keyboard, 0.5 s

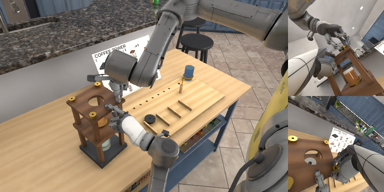R -85 514 593, 0 100 -1, -9 1 100, 18, tips 16 34 134, 26 68 136, 6 68 134, -10 44 66. L -105 585 523, -75 49 44, 43 87 -24, 0, tips 27 -85 102, 32 -119 131, 5 -44 70, -11 -40 63. Base. Camera 836, 2 65 76, 100 -2 0

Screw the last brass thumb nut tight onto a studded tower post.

R> d2 r1 w2 q56 z15 thumb -1 -9 0 index 0 7 0 middle 0 9 2 ring 0 -1 4 L> d1 index -1 -1 1
